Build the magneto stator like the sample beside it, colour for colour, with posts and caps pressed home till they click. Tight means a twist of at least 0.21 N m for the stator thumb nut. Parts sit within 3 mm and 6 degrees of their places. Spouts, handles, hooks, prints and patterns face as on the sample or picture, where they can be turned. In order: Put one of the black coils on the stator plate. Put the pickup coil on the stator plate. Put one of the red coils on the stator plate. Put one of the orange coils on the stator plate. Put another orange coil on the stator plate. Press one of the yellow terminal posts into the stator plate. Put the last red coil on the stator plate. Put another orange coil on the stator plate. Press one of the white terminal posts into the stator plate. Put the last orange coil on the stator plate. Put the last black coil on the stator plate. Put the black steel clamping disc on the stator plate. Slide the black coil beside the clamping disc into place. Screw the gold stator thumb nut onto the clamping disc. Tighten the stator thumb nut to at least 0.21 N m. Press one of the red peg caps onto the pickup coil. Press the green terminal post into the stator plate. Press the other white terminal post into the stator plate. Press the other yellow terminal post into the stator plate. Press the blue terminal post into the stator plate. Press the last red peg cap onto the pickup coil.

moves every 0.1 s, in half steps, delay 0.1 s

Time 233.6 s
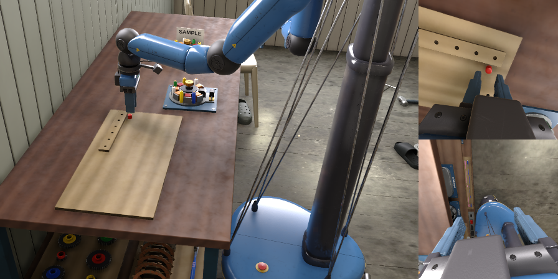C535 R574678685500600500599500513094e585642610 L444692565500600499501501600028e516626530

L500538500
L500530500
L500518500
hold
hold
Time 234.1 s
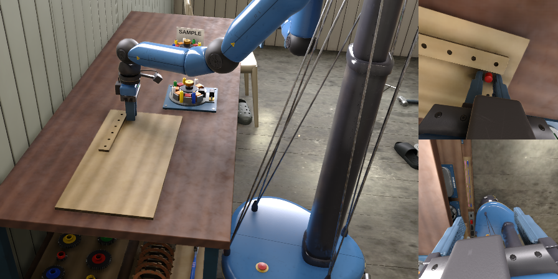C535 R574678685500600500599500513094e585642610 L444699565500600499501501600023e515625530

L500498500500500500477
L500500500
hold
hold
hold
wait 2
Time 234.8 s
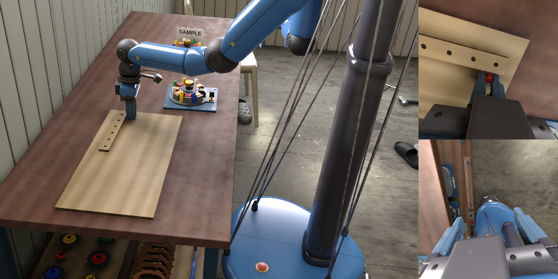C535 R574678685500600500599500513094e585642610 L444699565500600499501501600013e515625530

hold
L500486500
L504472501500502500500
L519458510500514500500
L541450521500528500500
L571452537500548500500
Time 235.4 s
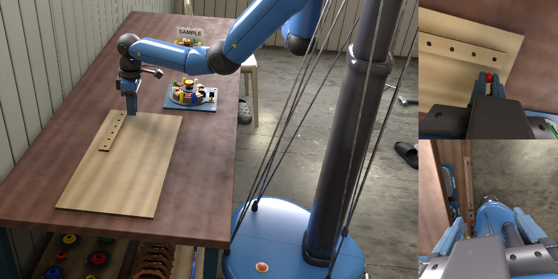C535 R574678685500600500599500513094e585642610 L447692566500600500509500600013e520628530

L597458550500566500500
L610464554500574498500
L612466556500578498500
L615472560500580498500
L615480560500580498500
